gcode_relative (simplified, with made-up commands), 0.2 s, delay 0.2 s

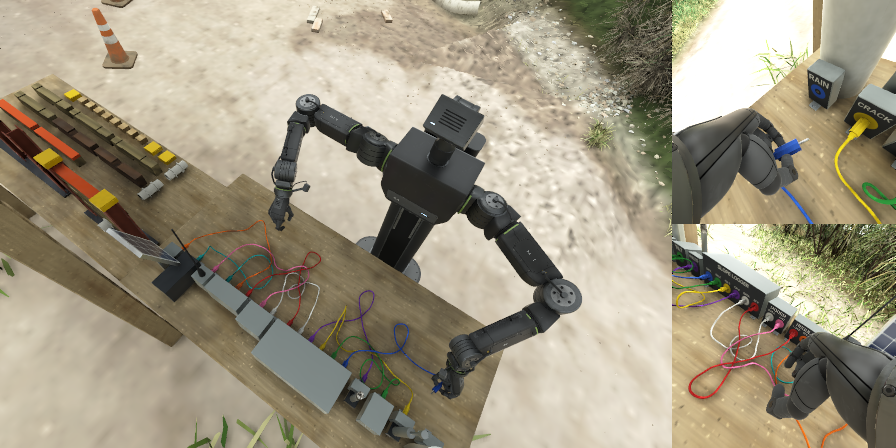R 392 -345 173, -3 26 -97, 100 9 0, 15, tips 14 20 90, 14 59 92, 6 37 62, -8 34 55, -18 33 50. L 541 363 85, 22 -39 -90, -27 -91 32, 3, tips 15 -28 89, 15 -49 91, 6 -37 53, -8 -34 48, -18 -34 43. Base. Camera 849 67 1182, -48 -23 -85, -55 83 9

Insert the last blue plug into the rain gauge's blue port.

T2 G91 G1 X16.6 Y10.9 Z-19.0 A-0.9 B0.0 C4.8 S0.0
